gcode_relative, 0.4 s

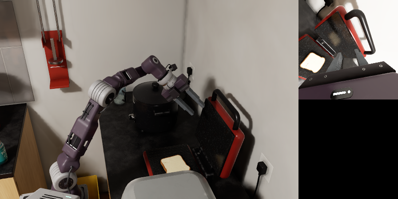R 647 126 1250, 66 -31 -69, 62 -30 73, 46. Camera 234 -841 1936, 19 83 -53, 98 -22 0

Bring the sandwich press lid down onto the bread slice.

G91 G1 X38.2 Y-13.4 Z50.3 A-0.9 B-0.4 C15.6 S46.2
